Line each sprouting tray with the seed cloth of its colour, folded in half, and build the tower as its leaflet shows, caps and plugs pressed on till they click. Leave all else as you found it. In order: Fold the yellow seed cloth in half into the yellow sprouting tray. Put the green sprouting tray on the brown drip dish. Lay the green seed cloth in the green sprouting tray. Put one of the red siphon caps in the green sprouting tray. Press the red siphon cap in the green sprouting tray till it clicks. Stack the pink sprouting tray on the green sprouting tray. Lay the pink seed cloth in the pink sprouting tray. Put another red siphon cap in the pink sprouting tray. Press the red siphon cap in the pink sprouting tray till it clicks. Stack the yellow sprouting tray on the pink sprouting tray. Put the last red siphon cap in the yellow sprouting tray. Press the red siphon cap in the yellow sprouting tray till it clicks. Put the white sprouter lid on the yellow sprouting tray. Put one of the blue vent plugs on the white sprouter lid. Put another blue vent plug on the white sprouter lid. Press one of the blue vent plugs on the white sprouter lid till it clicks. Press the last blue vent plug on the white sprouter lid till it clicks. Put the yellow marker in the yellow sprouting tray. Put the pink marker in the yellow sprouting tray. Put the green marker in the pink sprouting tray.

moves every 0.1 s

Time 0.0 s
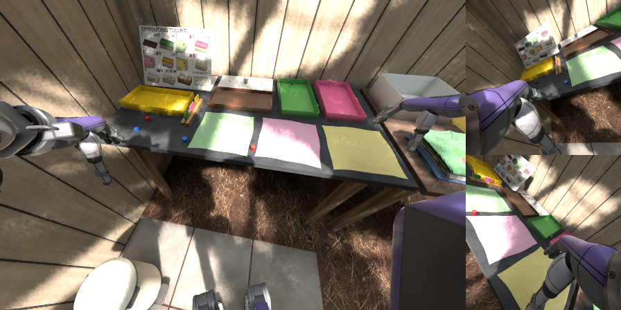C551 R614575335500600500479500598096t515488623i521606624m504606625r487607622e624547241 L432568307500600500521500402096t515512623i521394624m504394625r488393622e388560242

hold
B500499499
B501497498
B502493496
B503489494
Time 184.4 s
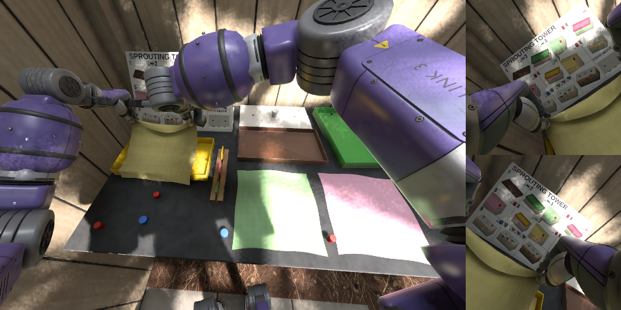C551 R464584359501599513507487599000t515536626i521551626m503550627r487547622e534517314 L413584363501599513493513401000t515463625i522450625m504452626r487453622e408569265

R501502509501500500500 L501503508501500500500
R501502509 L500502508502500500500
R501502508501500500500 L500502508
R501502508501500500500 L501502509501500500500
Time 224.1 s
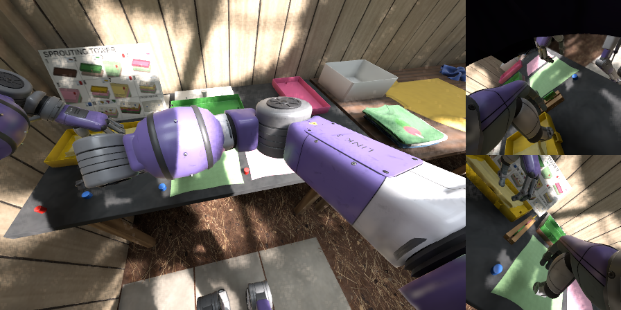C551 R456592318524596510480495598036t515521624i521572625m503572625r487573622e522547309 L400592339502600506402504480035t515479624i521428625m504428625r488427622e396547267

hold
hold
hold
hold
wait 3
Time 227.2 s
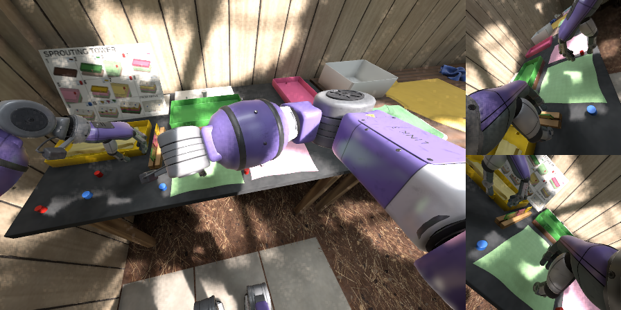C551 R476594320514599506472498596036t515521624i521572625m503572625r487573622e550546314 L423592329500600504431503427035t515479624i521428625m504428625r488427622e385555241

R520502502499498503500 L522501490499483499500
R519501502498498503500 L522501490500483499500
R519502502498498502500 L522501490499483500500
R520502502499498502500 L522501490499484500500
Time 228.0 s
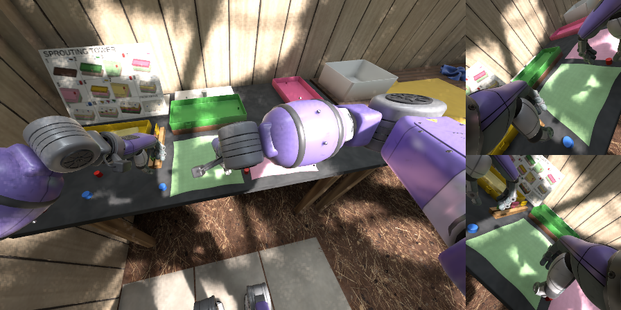C551 R494596321505600503466499594036t515521624i521572625m503572625r487573622e574545309 L443593320500600502478502403035t515479624i521428625m504428625r488427622e387560241

R512512500500498502500 L513513490500489500500
R511514500500499502500 L511516489500490500500
R511514500499499502500 L511517490500490500500
R511514500 L511517490500491500500
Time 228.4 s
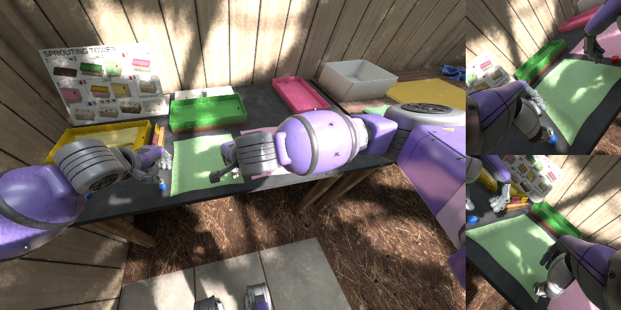C551 R498601321502600502464499593036t515521624i521572625m503572625r487573622e582548306 L447599316500600502492502400035t515479624i521428625m504428625r488427622e390565241

R510514500500499501500 L511516490500491499500
R510514500500499502500 L511517489500490500500
R510514500500499502500 L511517490500491500500
R507514500 L507516493500494500500
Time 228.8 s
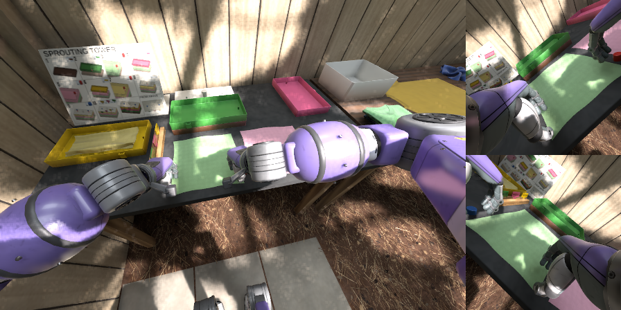C551 R502607321500600502463498593036t515521624i521572625m503572625r487573622e587550302 L452606312500600502505502400035t515479624i521428625m504428625r488427622e394572240

R502513500 L502515498
R500514500 L499515500
R500513500 L499513500
R500508500 L500508500
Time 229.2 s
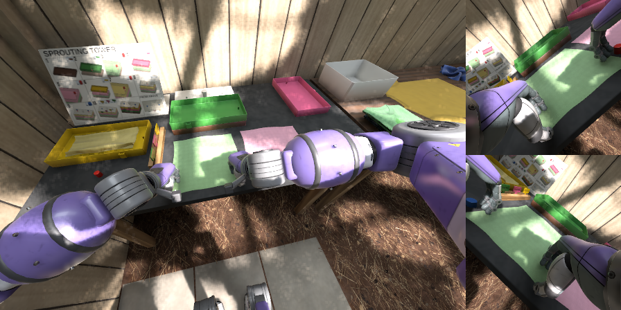C551 R503613321500600502463498593036t515521624i521572625m503572625r487573622e588553300 L453613311500600502508502400035t515479624i521428625m504428625r488427622e395574238

hold
hold
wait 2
R500502500 L500502500
R500503500 L500503500
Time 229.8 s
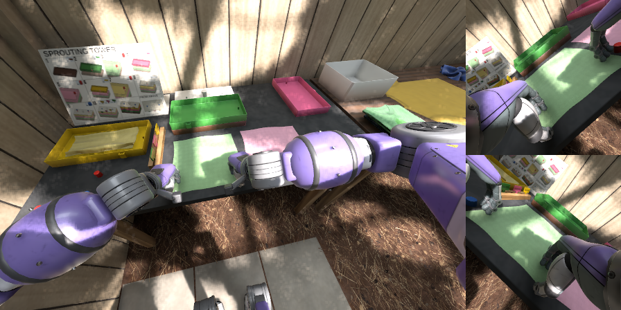C551 R503614321500600502463498593036t515521624i521572625m503572625r487573622e588553300 L453614311500600502507502400035t515479624i521428625m504428625r488427622e396575238

R500504500 L500503500
R500504500 L500503500
R500503500 L500504500
R500504500m501500500 L500504500
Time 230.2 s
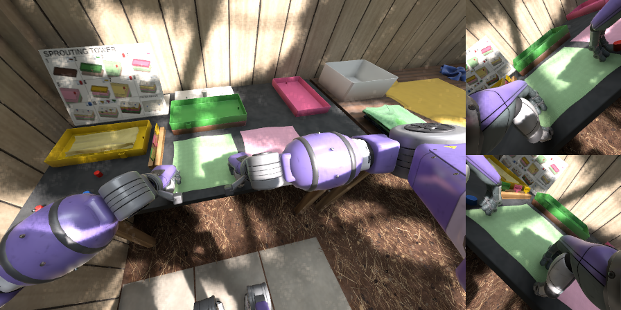C551 R503615321500600502463498593036t515521624i521572625m503572625r487573622e587554300 L453615311500600502507502400035t514479624i521428625m504428625r488427622e396575238

Rt500501501 L500504500
hold
R500503500
Lt501501500
Rt501500500 L499503500t502501501
R501503500500500500500
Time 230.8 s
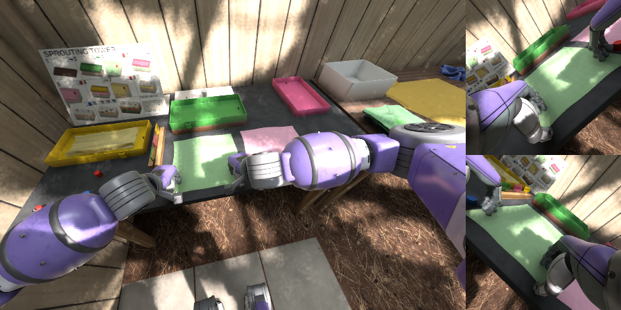C551 R503615321500600502463498593036t514521625i521572625m504572625r487573622e587554300 L453615311500600502507502400035t514478624i521428625m504428625r488427622e396575238

hold
L500503500
Rt501500500
Rm499500500
L500503500499500500500
R500503501499500499500 L500503501497500500500
R500503501498500499500
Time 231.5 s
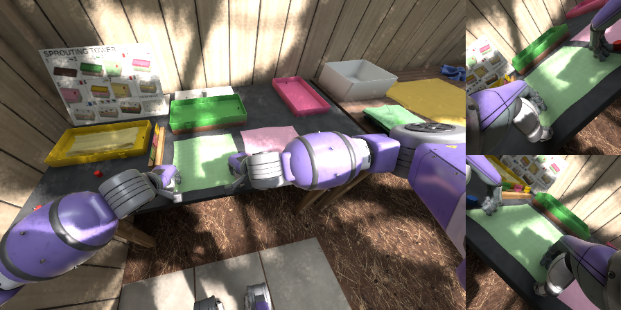C551 R503615321500600501462499593036t515521624i521572625m504572625r487573622e587554300 L453615311500600500507500400035t515478625i521428625m504428625r488427622e396575239

Rt502500501 L500503500499500500500t502501500i500499500
Rm500501501 Lm500499501
Li500498501
Rt502500500
L500504500m501498501
Lt499500500
Rm500502501 Lt499499500
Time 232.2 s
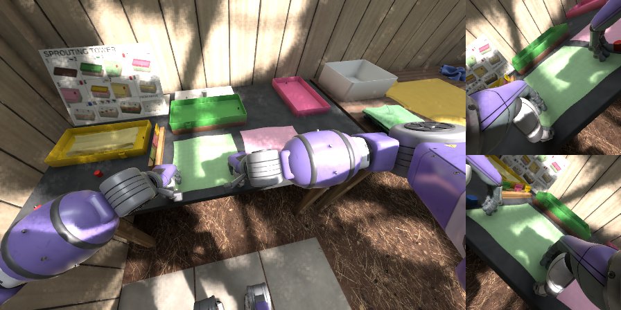C551 R503615322500600500462500593036t515521625i521572625m504572625r487573622e587554301 L453615311500600500507500400035t516479625i521429625m504429625r488427622e396575239

Li501497501
Lm500497501
Lt499500500i501496501
Rm501502501 L500504499
R501504500500500500500
Rt502500499m500503501 L500504500500500500500i501496500
Rm500503501 L500503500m499497501
R500503500 Li501496500
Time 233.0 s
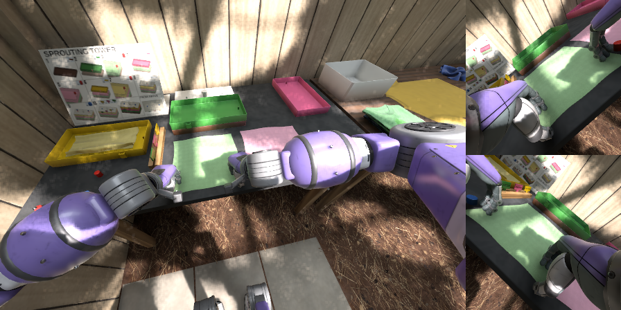C551 R503615322500600501462499593036t516521624i520572625m504572625r487573622e587554300 L453615311500600501507501400036t515478624i522427625m504428625r488427622e396575238

Li500497500
Rt500500501i501500501
Rt499500501m500504502
Lt501501500i500499500
Rt498500500i501501500 Li499500500
Rm499504501 Li499501500
R500504500500500500500 L499504500
Rt498500500 L499504500500500500500i500501500m500497501
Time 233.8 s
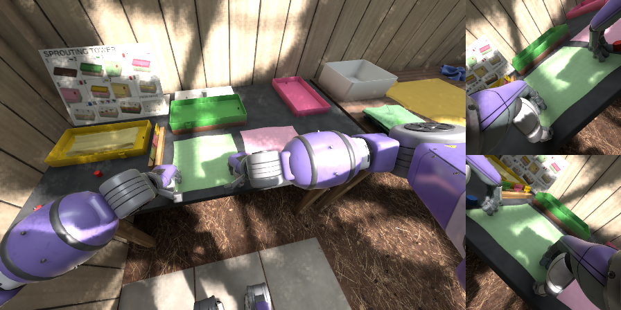C551 R503615322500600501462499593035t516522624i521572625m504572625r487573622e587554300 L453615311500600501507501400037t515479624i521426625m504428625r488427622e396575238

R501503500500500500500 Li500501500
Rt498499500 L499503500i500502500m501497501
hold
Ri499500500 L499503500500500501500i500502500
Li500502500
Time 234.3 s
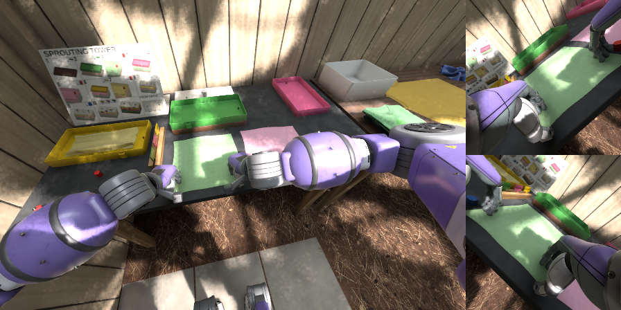C551 R503615321500600501462499593035t515522624i522573625m504572625r487573622e587554300 L453615311500600501507501400037t515479624i521427625m504428625r488427622e396575238

L500504500
Rm501504501
Rt498498500
Lm499498501
Rt499504500i500495500m500496501r500495500 Lt500495500i500506500m499504500r500505500
Rm500496500 L500503500m500505500
Ri500494500m500495500r500495500 Lt500495500i500506500m500505500r500505500
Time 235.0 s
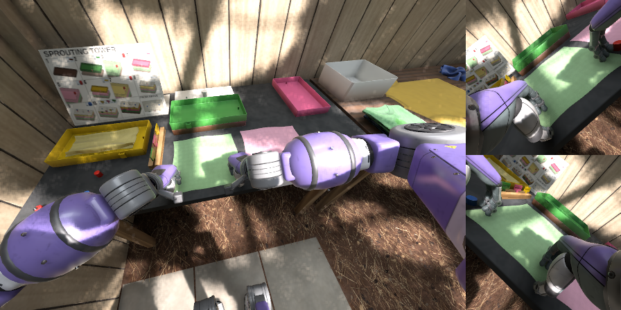C551 R503615322500600501463498593032t515524624i521569626m504571626r487570622e587554300 L453615311500600501507501400033t515478625i521431626m504429626r488431622e396575238

Rt500504500i500494500m500494500r500495500 Lt500494500i500506500m500506500r500505500
R501504499500500500500t500505500i500495500r500495500 Lt500494500i500506500m500506500r500505500
Ri500494500m500499500r500495500 Lt500494500i500506500m500501500r500505500
Rt500505500i500494500r500495500 Lt500494500i500506500m500501499r500505500
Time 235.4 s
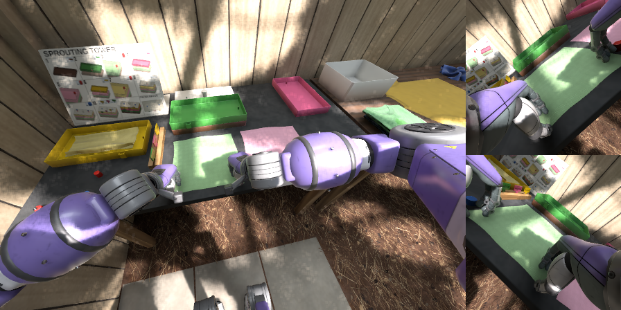C551 R503615322499600502462498593026t515525625i521564626m504570626r487564622e588554300 L453615311500600502507502400024t515473625i521437626m504431626r488436622e396575238

R501504499t500506500i500494500m500500499r500495500 Lt500495500i500506500r500505500
Rt500506500i500494500r500495500 L499504499t500494499i500507499r500505500
R501503500t500506500i500493500r500495500 Lt500494500i500503499r500505500
Rt501508499i500493499r500495500 Lt500495500r500505500
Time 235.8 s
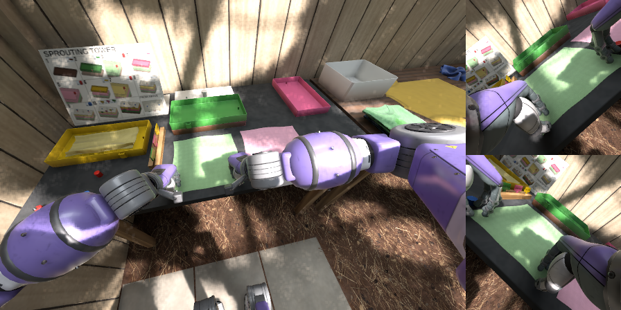C551 R503615321499600501462498593021t514528625i521558626m504570625r487559622e588554300 L453615312500600502507502400017t515467624i521440627m504431625r488442622e396575238

Rt501508499i500491499r500495500 Lt500496500r500505500
R501503499t500506500i500496499r500495500 Lt500494499r500505500
Rt500504500r500495500 Lt500494500r500505500
Rt500505500r500494500 L499503500t500496500r500505500
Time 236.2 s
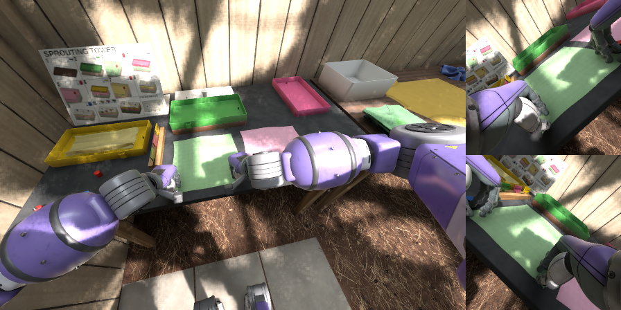C551 R503615322499600502462498593011t515537625i521555627m504570625r487552622e588554300 L453615311500600501507501400013t515464625i521441626m504431625r488449622e396575238

R501504499t500506500 Lt500495498i500504499m500502500r500494500
Lt501490496i500508498m500505499r500494500
Rt500508499 Lt501488496i500508498
Rt500506498i500494498m500499500r500508500
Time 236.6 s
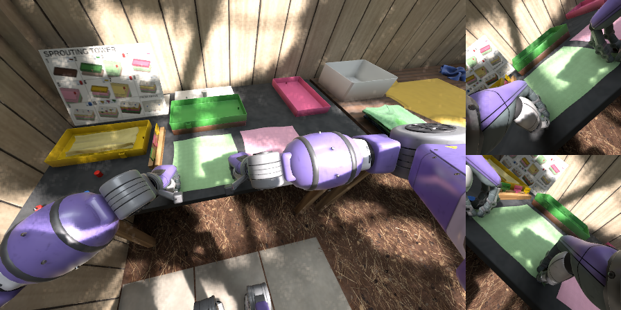C551 R503615321499600502462498593007t515540625i521554626m504570625r487547622e588554300 L453615311500600501507501400003t515459623i521447624m504435625r488445622e396575238

Rt501510496i500492497m500497499r500507500
R500503501t501512495i499492497 L499503501
Rm500497499
Lm500502500r500501500
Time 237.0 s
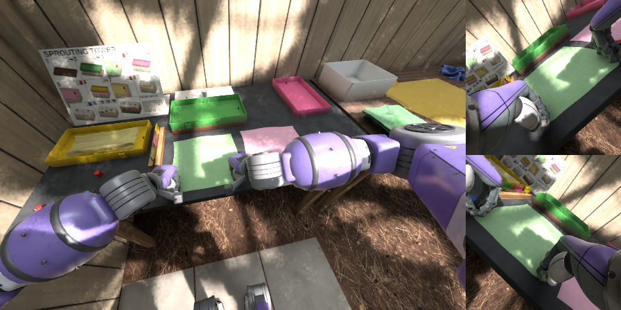C551 R503615321499600501462499593001t513543624i521550625m504567624r487554622e588554300 L453615311500600501507501400001t515458624i521448624m504435625r488444622e396575238

hold
R501503502
L499504501t501493497i499503499
hold
hold
L499503500
R501504502
hold
R501503502t503510497 L499504501
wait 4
L499503500
hold
hold
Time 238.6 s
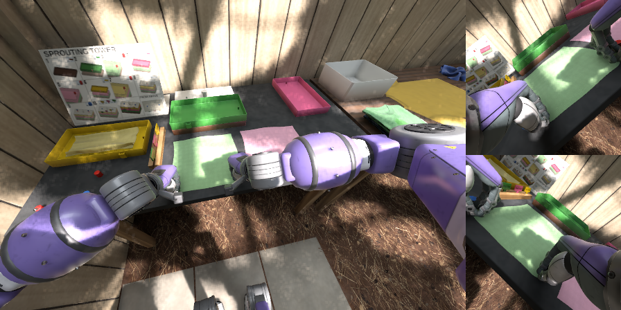C551 R503615321499600501462498593000t513543624i521550625m504566624r487554622e587554300 L453615311500600502507502400001t515458623i520449624m504436625r488445622e396576238

hold
L499504500
R501502501
R501503501
hold
hold
R501503502
hold
L499503500
hold
L499504501
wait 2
L499503500
R501501502 L499502500
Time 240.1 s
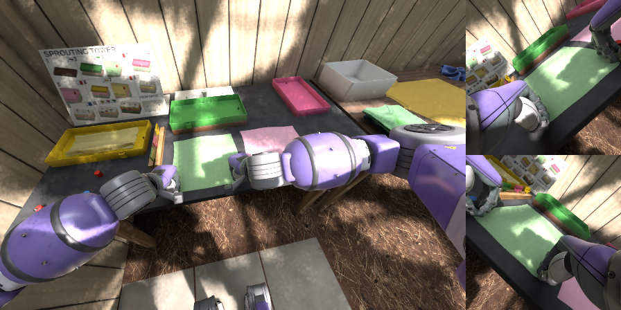C551 R503615321499600501462498593000t513543624i521550625m504566624r487554622e588554300 L453615311500600502507502400001t515458623i520449624m504435625r488445622e396576238

L499501500
R501500501 L499500500
R501498501 L499499500
R500497501 L499498501i500503499
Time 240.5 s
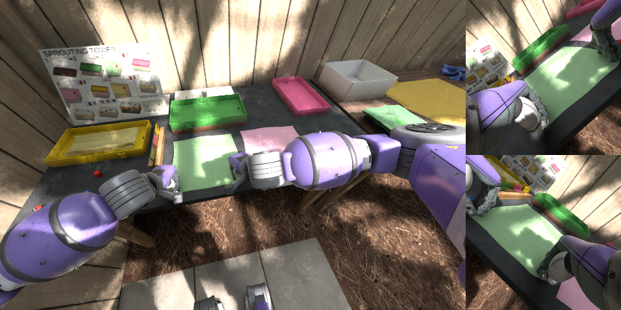C551 R503615321500600501462499593000t512545623i521550625m504566624r487554622e588554300 L453615311500600501507501400000t514457623i520448625m504436625r488445622e396575238

R500496501 L500496501
R500495500 L500495501
R500494500t503497501i500501500m500502501r500499500 L500494500t500503502i500500501m500501501r500503500
Rt503502501i500496499m500497501r500494500 L500496500t500500502i500503501m500504501r500506500
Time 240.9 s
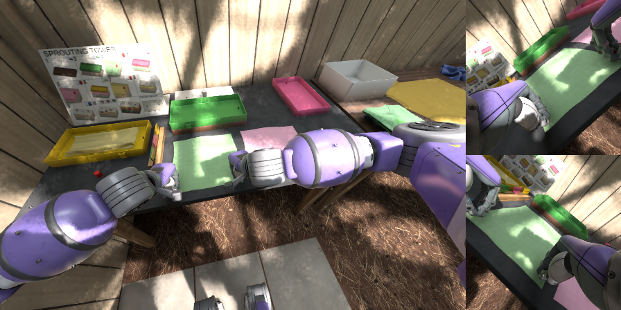C551 R503612321500600502462498593000t512545624i521551625m504566624r487554622e588553300 L453613311500600501507501400000t514457623i521447625m504437625r488446622e396575239

Rt503498501i500499500r500497500 Lr500503500
Rt503500500m500496500 Lt501498500m500505500
R500500500t503492500i500507500m500493500r500508500 Lt501505500i500495500r500493500
R500500501t503487500i500512500m500500501r500513500 L500500501t501510500i500489500m500496500r500487500
